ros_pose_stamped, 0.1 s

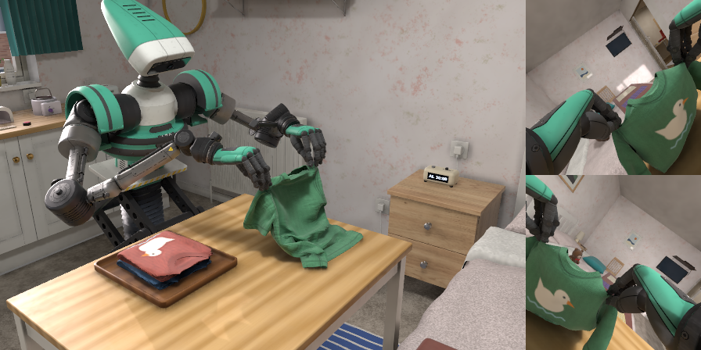R 623 -83 188, 57 20 -80, 75 27 60, 0, tips 15 41 125, 22 54 127, 4 51 126, -13 47 122, -28 49 109. L 621 125 188, 56 -20 -80, -76 26 -59, 0, tips 13 -44 124, 21 -48 125, 5 -51 127, -13 -47 122, -28 -49 109. Base. Camera 1342 -932 604, -61 72 -33, 77 64 -2
right_pose: {position: {x: 0.6230, y: -0.0832, z: 0.1876}, orientation: {x: 0.547, y: 0.775, z: 0.259, w: 0.183}}
right_gripper: {position: 0.0000}
right_thumb: {thumb_x: 0.0152, thumb_y: 0.0415, thumb_z: 0.1252}
right_index: {index_x: 0.0217, index_y: 0.0540, index_z: 0.1267}
right_middle: {middle_x: 0.0039, middle_y: 0.0506, middle_z: 0.1263}
right_ring: {ring_x: -0.0128, ring_y: 0.0473, ring_z: 0.1220}
right_little: {little_x: -0.0280, little_y: 0.0487, little_z: 0.1087}
left_pose: {position: {x: 0.6209, y: 0.1250, z: 0.1876}, orientation: {x: -0.551, y: 0.774, z: -0.257, w: 0.178}}
left_gripper: {position: 0.0000}
left_thumb: {thumb_x: 0.0126, thumb_y: -0.0440, thumb_z: 0.1236}
left_index: {index_x: 0.0215, index_y: -0.0483, index_z: 0.1250}
left_middle: {middle_x: 0.0052, middle_y: -0.0509, middle_z: 0.1265}
left_ring: {ring_x: -0.0127, ring_y: -0.0470, ring_z: 0.1218}
left_little: {little_x: -0.0275, little_y: -0.0487, little_z: 0.1091}
base: {forward: 0.0000, left: 0.0000, turn_left: 0.000}

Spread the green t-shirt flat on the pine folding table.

right_pose: {position: {x: 0.5946, y: -0.0831, z: 0.1690}, orientation: {x: 0.543, y: 0.788, z: 0.239, w: 0.166}}
right_thumb: {thumb_x: 0.0212, thumb_y: 0.0860, thumb_z: 0.0978}
right_index: {index_x: 0.0185, index_y: 0.0263, index_z: 0.1125}
right_middle: {middle_x: 0.0047, middle_y: 0.0367, middle_z: 0.1181}
right_ring: {ring_x: -0.0128, ring_y: 0.0480, ring_z: 0.1220}
right_little: {little_x: -0.0279, little_y: 0.0485, little_z: 0.1087}
left_pose: {position: {x: 0.5926, y: 0.1246, z: 0.1690}, orientation: {x: -0.548, y: 0.786, z: -0.237, w: 0.160}}
left_thumb: {thumb_x: 0.0215, thumb_y: -0.0838, thumb_z: 0.0983}
left_index: {index_x: 0.0182, index_y: -0.0248, index_z: 0.1127}
left_middle: {middle_x: 0.0049, middle_y: -0.0360, middle_z: 0.1178}
left_ring: {ring_x: -0.0126, ring_y: -0.0474, ring_z: 0.1217}
base: {forward: 0.0000, left: -0.0001, turn_left: 0.000}
